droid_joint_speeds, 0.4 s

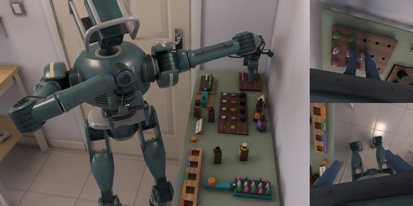R joints 108 12 -78 112 -68 97 -76, 288 20 242, 0 0 -100, 0 -100 0, 110. L joints 137 72 75 75 68 64 101, -114 708 39, -1 1 -100, 91 -42 -1, 19. Torso joints 372. Base. Camera 1098 -28 952, -78 14 -61, 23 97 -7

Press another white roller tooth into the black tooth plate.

[0.00, 0.00, 0.00, 0.00, 0.00, 0.00, 0.00, 0.00, 0.00, 0.03, 0.03, -0.01, -0.01, -0.04, 0.00, 0.83, 0.000, 0.000, 0.000, 0.000]
